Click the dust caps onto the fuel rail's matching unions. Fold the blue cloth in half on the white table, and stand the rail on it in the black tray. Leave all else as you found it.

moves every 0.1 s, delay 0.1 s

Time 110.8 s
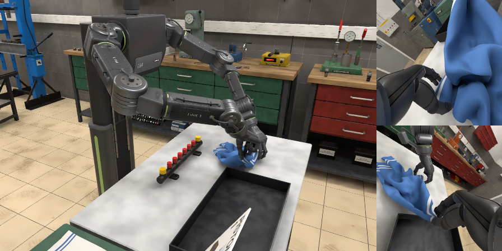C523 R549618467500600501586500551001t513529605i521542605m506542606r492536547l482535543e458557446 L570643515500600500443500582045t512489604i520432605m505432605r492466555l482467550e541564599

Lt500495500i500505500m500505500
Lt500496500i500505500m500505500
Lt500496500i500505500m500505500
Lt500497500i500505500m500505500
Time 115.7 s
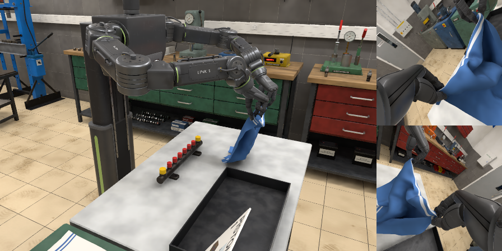C523 R558581478504600500598496518001t512529605i521542605m506543606r492536547l482535543e464540445 L580587525504600497434505575000t512470605i520460605m503461606r492464547l482465543e548536619

R516453524500515498500 L518445523499496499500
R518455526500516498500e529477520 L521446525499495499500
R520456527500517498500e530473523 L523448527499495499500
R521457526500518498500e531467528 L524450528499495499500e496481512
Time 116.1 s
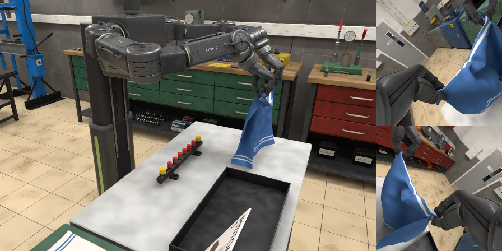C523 R565563487507600499600493496001t512529605i521542605m506543606r492536547l482535543e474532451 L589565535505600495430507571000t512470605i520460605m503461606r492464547l482465543e546528625

R520460518500513497500e523468523 L527454527498498498500e496483510
R518465505500504496500e515475516 L530459525498504498500
R515472490500494496500 L533468521497511497500
R512479475500486496500 L533477517497516497500
